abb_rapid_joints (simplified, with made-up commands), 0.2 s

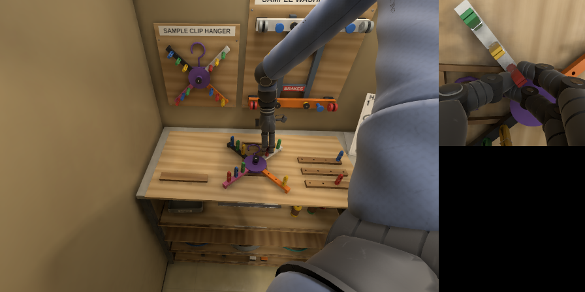R joints -45 135 1 104 -41 26 -16, 614 -619 897, -20 2 -98, -81 55 18, 0, tips 0 -8 173, 15 15 179, -15 0 173. Torso joints 722. Base. Head -32 41. Camera 137 -64 1545, 63 -39 -67, -53 -85 -1
MoveAbsJ [-44.7,135.1,0.9,104.2,-41.4,26.1,-15.7], v10, fine, tool0;
g_MoveTo 0.0;
Set_thumb [0.0,-7.8,172.7];
Set_index [15.2,14.8,178.6];
Set_middle [-15.2,-0.4,173.4];
Set_torso [721.9];
Set_base [0.0,0.0,0.0];
Set_head [-32.2,41.3];

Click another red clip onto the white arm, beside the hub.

MoveAbsJ [-43.7,134.6,0.6,105.0,-41.4,25.9,-15.6], v20, fine, tool0;
Set_thumb [0.0,18.1,157.5];
Set_index [15.2,-17.0,163.6];
Set_middle [-15.2,-14.0,165.4];
Set_base [0.1,0.0,0.0];
